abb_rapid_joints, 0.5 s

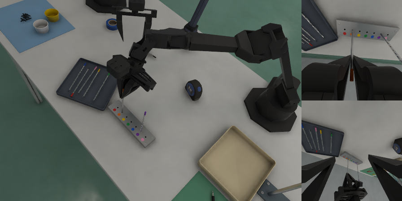R joints 62 3 104 -15 43 28, 312 -77 165, 40 36 -84, -68 73 0, 66. L joints 51 40 52 -24 69 53, 497 46 130, 49 -1 -87, 6 100 2, 3. Camera 785 295 713, -48 -25 -84, -63 77 14
T_ROB_R: MoveAbsJ [61.9,3.0,104.0,-15.4,42.9,27.6], vmax, fine, tool0;
T_ROB_R: g_MoveTo 66.0;
T_ROB_L: MoveAbsJ [51.4,40.2,52.0,-23.7,69.4,52.7], vmax, fine, tool0;
T_ROB_L: g_MoveTo 3.4;

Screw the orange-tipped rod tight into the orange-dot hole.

T_ROB_L: MoveAbsJ [43.7,32.8,65.0,2.8,53.0,-7.7], vmax, fine, tool0;
T_ROB_L: g_MoveTo 0.0;
